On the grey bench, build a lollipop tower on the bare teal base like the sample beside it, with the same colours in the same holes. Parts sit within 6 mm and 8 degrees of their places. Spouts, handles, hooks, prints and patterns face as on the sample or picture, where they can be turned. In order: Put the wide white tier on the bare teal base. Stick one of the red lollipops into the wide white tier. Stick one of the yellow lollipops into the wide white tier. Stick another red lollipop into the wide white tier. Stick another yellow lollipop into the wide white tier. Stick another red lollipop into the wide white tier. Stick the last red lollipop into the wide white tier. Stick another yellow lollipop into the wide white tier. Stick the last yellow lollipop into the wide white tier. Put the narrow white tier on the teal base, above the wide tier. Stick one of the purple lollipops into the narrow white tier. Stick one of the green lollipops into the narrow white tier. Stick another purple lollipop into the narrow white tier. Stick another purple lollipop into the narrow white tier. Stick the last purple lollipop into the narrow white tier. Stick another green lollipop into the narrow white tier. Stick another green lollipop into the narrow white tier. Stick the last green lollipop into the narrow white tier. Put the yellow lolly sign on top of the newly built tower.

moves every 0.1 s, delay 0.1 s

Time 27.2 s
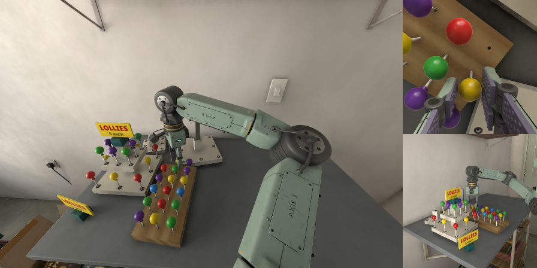C533 R474596349500600500455500589025e555553312

hold
hold
R500500500500500500495
hold
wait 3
R500487500
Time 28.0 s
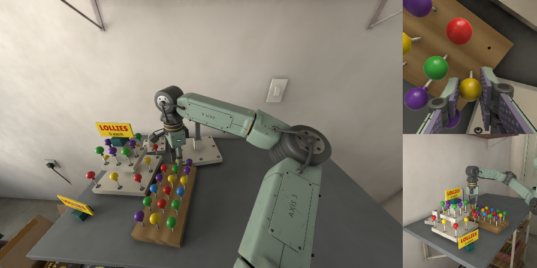C533 R474596349500600500455500589023e555553312

R500474500
R500465501
R499466505
R498474520
R497485535
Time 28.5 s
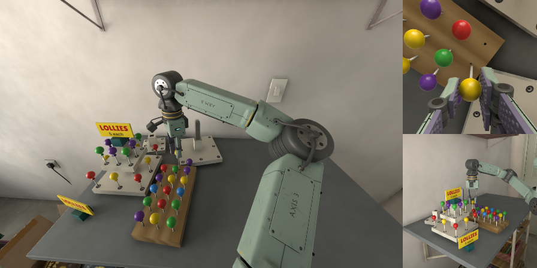C533 R474584350500600500455500589023e552548311

R497494547
R497498552
R497502550
R497506543
R498510529
